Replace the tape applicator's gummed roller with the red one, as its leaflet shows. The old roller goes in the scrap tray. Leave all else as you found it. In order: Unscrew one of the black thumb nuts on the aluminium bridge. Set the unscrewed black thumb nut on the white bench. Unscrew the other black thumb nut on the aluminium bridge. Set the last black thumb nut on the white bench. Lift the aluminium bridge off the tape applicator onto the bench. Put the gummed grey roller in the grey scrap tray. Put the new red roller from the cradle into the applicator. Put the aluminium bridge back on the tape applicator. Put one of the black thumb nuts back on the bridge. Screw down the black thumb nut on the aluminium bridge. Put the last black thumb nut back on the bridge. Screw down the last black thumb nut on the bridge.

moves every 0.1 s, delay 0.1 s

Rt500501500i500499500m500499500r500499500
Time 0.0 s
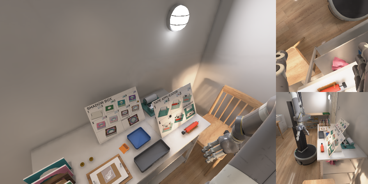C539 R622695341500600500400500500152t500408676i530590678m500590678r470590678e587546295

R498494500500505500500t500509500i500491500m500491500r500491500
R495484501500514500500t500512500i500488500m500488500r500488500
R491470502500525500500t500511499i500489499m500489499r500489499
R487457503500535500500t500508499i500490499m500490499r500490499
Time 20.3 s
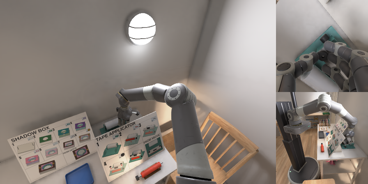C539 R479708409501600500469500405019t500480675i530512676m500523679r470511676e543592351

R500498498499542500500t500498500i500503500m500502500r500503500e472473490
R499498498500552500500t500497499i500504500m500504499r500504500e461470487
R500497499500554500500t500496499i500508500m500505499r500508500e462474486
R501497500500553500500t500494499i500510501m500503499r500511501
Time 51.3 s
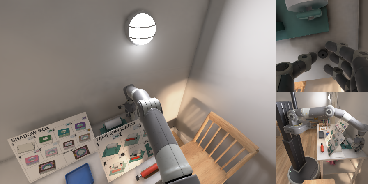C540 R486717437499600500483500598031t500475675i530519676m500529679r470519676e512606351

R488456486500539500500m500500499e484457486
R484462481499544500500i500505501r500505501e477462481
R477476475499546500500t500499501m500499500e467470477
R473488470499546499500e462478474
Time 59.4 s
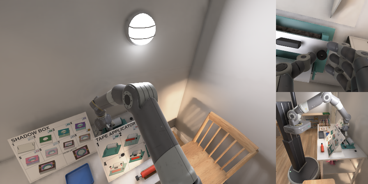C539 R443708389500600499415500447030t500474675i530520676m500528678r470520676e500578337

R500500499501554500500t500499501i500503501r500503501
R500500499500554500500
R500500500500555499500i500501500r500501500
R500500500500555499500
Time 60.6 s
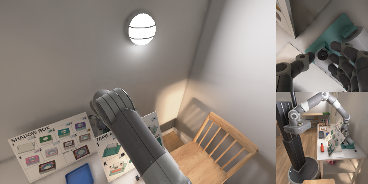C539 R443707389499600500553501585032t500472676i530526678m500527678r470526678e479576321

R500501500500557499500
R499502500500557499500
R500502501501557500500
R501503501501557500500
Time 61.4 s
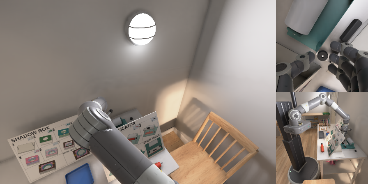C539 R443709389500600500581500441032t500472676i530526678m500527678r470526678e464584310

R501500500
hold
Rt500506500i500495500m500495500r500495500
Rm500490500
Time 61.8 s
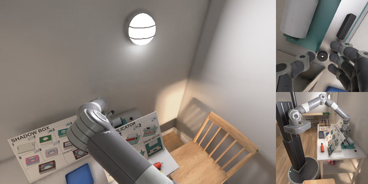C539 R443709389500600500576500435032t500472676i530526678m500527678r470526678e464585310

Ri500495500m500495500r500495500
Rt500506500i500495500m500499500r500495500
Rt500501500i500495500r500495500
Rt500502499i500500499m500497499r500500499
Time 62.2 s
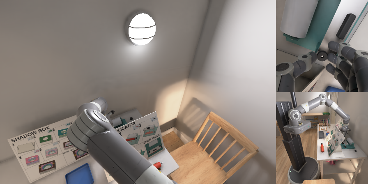C539 R443709389500600500576500435022t500477676i530521678m500523679r470521678e464585310

Rt500506497i500499499m500493498r500499499
Rt500512495i500497498m500491497r500497498
R500500500500495500500t500514494i500494498m500490497r500495498
R500500500500473500500t500513495
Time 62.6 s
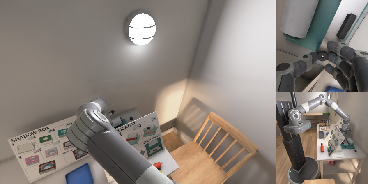C539 R443709389500600500577500436020t500479675i530518677m500522678r470518677e464585310

R501499499500452501500m500489497
R501499499500443501500
R501499500500442500500t500511496r500499500
R501499500500443500500m500488496
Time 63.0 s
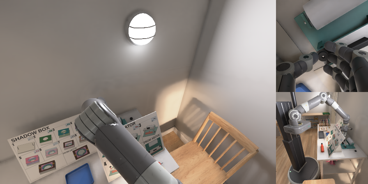C539 R443709389500600500599500513019t500480675i530514676m500523679r470514675e471580315

R501499500500443501500
R502499501500442501500
R501499501500442501500
R501499501499442500500
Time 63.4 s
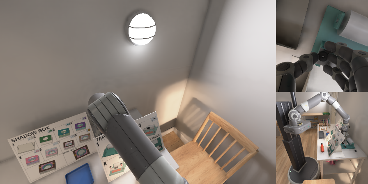C539 R443709389500600500561500579019t500480675i530514675m500523678r470514675e477577320

R500499501499442500500
R500500501500443501500
R500499501500443501500
R499499501499442501500
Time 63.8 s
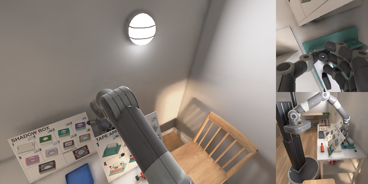C539 R444709389500600500477500597019t500480675i530513675m500523678r470514675e485576326

R499500501499442500500
R499499501500444501500
R498499501500445501500
R498500500500445500500
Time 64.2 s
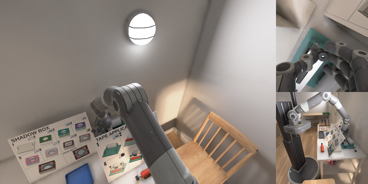C539 R444709389500600500410500544019t500480675i530513675m500523678r470514675e492576332

R498500500499445500500m500488496r500499500
R498500500499446500500
R498500499500448501500
R498499499500448501500m500487496
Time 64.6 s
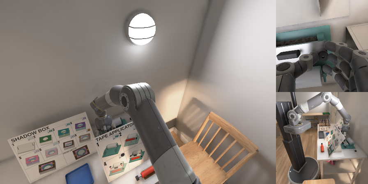C540 R444709390500600499408500462019t500480675i530513675m500523678r470513675e499578336

R498500499499448500500
R498500499499448500500
R499500498500448500500
R499500498500456500500
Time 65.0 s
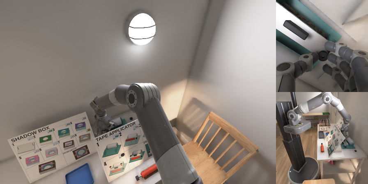C540 R443709390500600499464500407019t500480675i530513675m500523678r470513675e504580340

R500500498500477500500
R500500498
hold
R500500498499500500500
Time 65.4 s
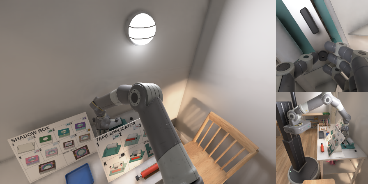C539 R443709390500600500494500400019t500480675i530513675m500523678r470513675e506581341

hold
hold
R500499498500501500500t500507498m500492498
R500498498500505500500t500501500m500499500
R500497498500523500500t500499500i500501500m500501500r500501500e491494493
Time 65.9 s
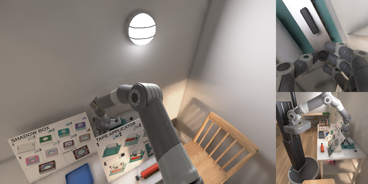C540 R443708390500600500493500400020t500480675i530513675m500523679r470513675e507581341

R501497498500543500500t500498499i500503500m500503499r500503500
R500497499500552499500t500497499i500505500m500504499r500505500
R501498499500553499500t500495500i500508501m500505500r500508501
R501499500500553500500t500494500i500508501m500502500r500509501
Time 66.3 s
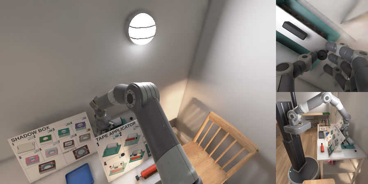C539 R443707390501600500435500424026t500477675i530517675m500526678r470516675e501578337

R501500500500554500500i500507502r500508502
R501500500500554500500i500505502m500499500
R500500500500554500500r500503501
R500500499500555500500i500502501r500502501
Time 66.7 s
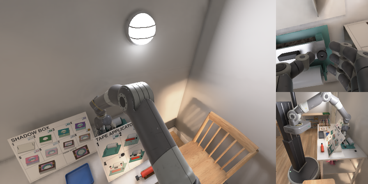C539 R443707389500600499401500487032t500472675i530524677m500528678r470524677e497576334

R500499499500555499500t500500501
R500499499500555499500
R500500500500556500500i500501500e482498486
R500500500500557500500
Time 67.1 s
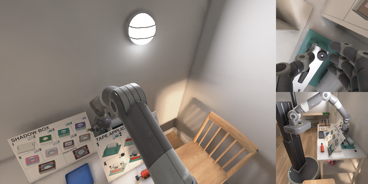C539 R443707389500600499425501566032t500471676i530526678m500527678r470526678e490575330

R499499500500557500500
R500500500501558499500
R500500500500558499500
R500500499500557500500
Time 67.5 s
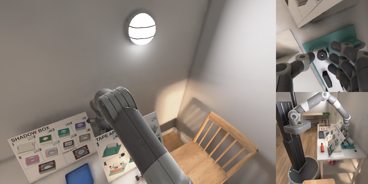C539 R443707389500600499505501600032t500471676i530527678m500527678r470526678e482575323

R500500500501557500500
R500501500501557499500
R500501500500557499500
R500502501500557500500
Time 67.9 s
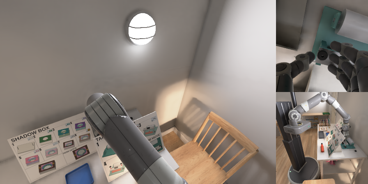C539 R443707389500600500587500550032t500471676i530527678m500527678r470526678e472578316

R500502501500557500500
R500502500500558499500
R500502500501558499500
R500503500501548500500
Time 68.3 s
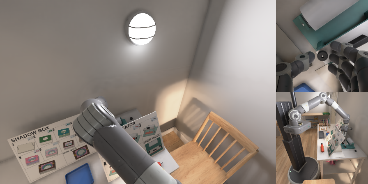C539 R443708389500600499597500474032t500471676i530527678m500527678r470526678e467582312

R501501500500525500500
hold
hold
hold
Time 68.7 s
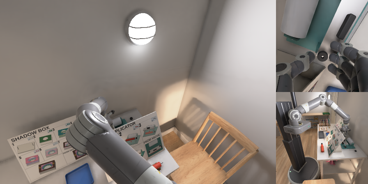C539 R443708389500600500576500434032t500471676i530527678m500527678r470526678e463585309

Rt500506500i500495500m500493500r500495500
R500500500500500500500m500490500
Rt500506500i500495500m500495500r500495500
Rt500506500i500495500m500500499r500495500
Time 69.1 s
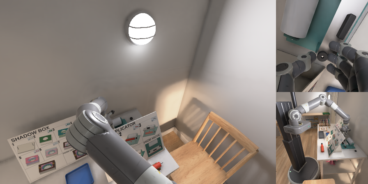C539 R443708389500600500576500435023t500476676i530523678m500522679r470522678e463585309

Rt500502500i500495500m500501499r500495500
Rt500504498i500498499m500495498r500499499
Rt500508496i500497498m500491498r500497498
Rt500513494i500496497m500488497r500496497
R500500500500491500500i500496498
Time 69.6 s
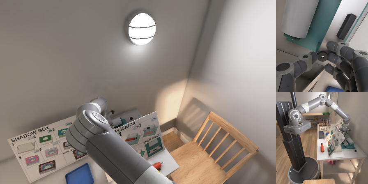C539 R443709389500600500576500435021t500478676i530518677m500523678r470518677e463585309

R501500499500468500500t500513495r500497499
R501499499500449500500t500512496
R501499499500443501500
R501500499500442501500m500488497
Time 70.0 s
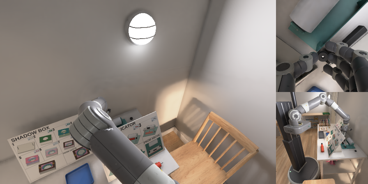C539 R443709389500600500596500473019t500480675i530514675m500523678r470514675e466583312

R501500500500442500500
R501500500500442500500
R501500500499442501500
R502500500499443501500
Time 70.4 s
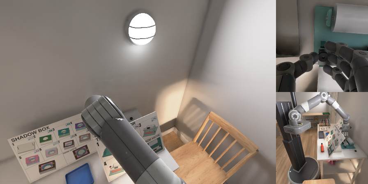C539 R443709389500600500581500559019t500481675i530514675m500523679r470514675e474578318

R501499501500443501500
R501500501500442501500
R500500501500442501500
R500500501499443500500i500499500m500486496r500499500
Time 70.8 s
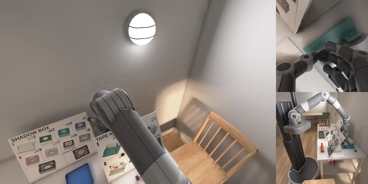C539 R443709389500600500505500600019t500481675i530514675m500523679r470514675e482576324

R500500501499442500500
R499500501499443501500
R499500501500444501500
R499500501500445500500
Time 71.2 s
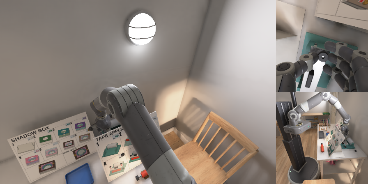C539 R444708389500600499419500559019t500480675i530514675m500523679r470513675e492576331

R498500500500445500500
R498500500499445500500
R498500500499445500500
R498500499499445500500
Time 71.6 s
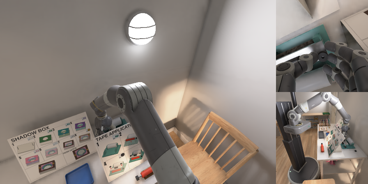C539 R444708389500600500401500488019t500480675i530513675m500523679r470513675e497577335

R498500499500446501500
R498500499500447501500
R498500498500448500500
R499501498499448500500
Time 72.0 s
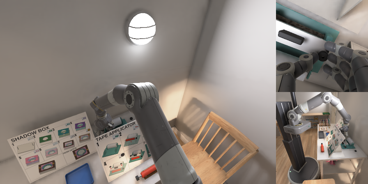C539 R443708390500600500443500418019t500480675i530513675m500523679r470513675e503579339

R499500498499462500500
R499500498500484500500
hold
hold
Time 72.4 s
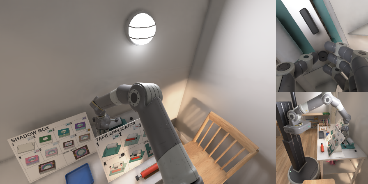C540 R443708390500600500494500400019t500480675i530513675m500523679r470513675e506581341

R500499498t500509497m500490497
R500498498499504500500t500502499m500497499
R500498498499523500500t500499500i500501500m500501500r500501500e489494492
R500497498500543500500t500498500i500503500m500502500r500503500
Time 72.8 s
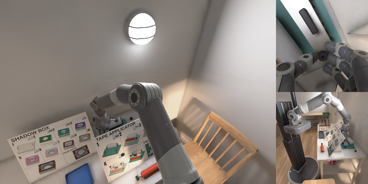C540 R443708390500600499487499401021t500479676i530513675m500523679r470513675e506581341

R500496498500552499500t500497500i500504500m500504500r500504500
R501498499500553499500t500496500i500506501m500505500r500506501
R501500500500553500500t500494500i500508502m500503500r500508502
R501500500500554500500t500495500i500508502m500501499r500508502
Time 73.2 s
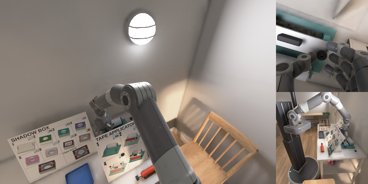C540 R443707389500600499421500439029t500475676i530518676m500527679r470518676e500577336

R501500500500555499500t500497500i500506502r500507502
R500500499500555499500i500504501m500499499
R500500499500555500500
R500499499500555500500
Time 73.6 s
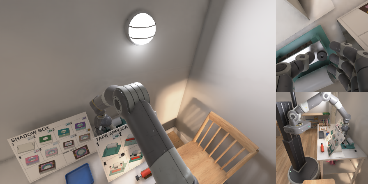C539 R443707389500600499402500519032t500471676i530525678m500527678r470525678e494576332

R500499500500555500500i500501500r500501500
R500500500500556499500
R500500500500557499500
R500500500501557500500
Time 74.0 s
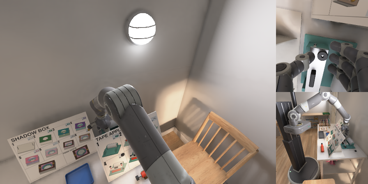C539 R443707389500600499451501587032t500471676i530526678m500527678r470526678e487575327

R500500500501557500500
R500499500500557500500
R499500500500557499500
R499500500500557499500
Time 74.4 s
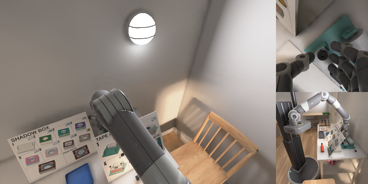C539 R443707389500600500547501588032t500471676i530526678m500527678r470526678e478576320

R499500499500558500500e479507484
R501501500501558500500
R500502500501557499500
R500503501500557499500
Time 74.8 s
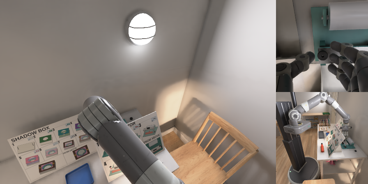C539 R443707389500600500596500529032t500471676i530526678m500527678r470526678e471579315

R500503501500557500500
R501503500500557500500
R501502500500548500500
R500501500500526499500
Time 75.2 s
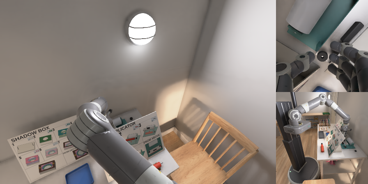C539 R443709389500600499584500446032t500471676i530526678m500527678r470526678e464585310

hold
hold
hold
Rt500506500i500494500m500494500r500493500
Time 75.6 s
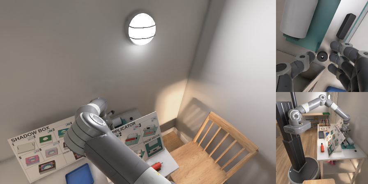C539 R443709389501600499576499435032t500471676i530526678m500527678r470526678e462587308

Ri500490500m500490500r500490500
Ri500495500m500494500r500495500
Rt500506500i500495500m500501500r500495500
Rt500502499i500499500m500498499r500499500
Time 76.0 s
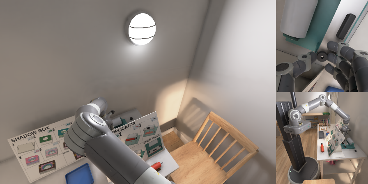C539 R443709389501600499576499435022t500476676i530519678m500522679r470519678e462587308

Rt500507497i500497499m500495498r500497499
Rt500511495i500495498m500490497r500495498
Rt500513495i500494498m500490497r500494498
R501499500500491500500i500495498m500489497r500495498
